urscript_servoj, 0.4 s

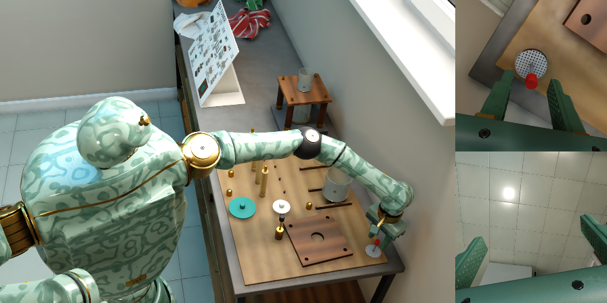R joints 137 39 -101 101 -100 122 -161, 430 -180 419, 1 0 -100, 0 100 0, 110. L joints 72 80 -87 52 124 -83 88, 366 704 74, 0 0 -100, -100 -6 0, 40. Torso joints 329. Base. Camera 860 -186 1314, -60 39 -70, 52 85 3
servoj([2.3851, 0.6804, -1.7603, 1.7605, -1.7505, 2.1304, -2.8072]) # right
rq_move(0) # right
servoj([1.2567, 1.3954, -1.5104, 0.9129, 2.1646, -1.4543, 1.5297]) # left
rq_move(162) # left
set_torso([0.329])
set_base([0.000, 0.000, 0.0000])

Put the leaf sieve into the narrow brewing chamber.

servoj([1.2398, 1.3845, -1.5136, 0.8994, 2.1671, -1.4320, 1.5157]) # left
set_base([0.000, 0.000, -0.0006])
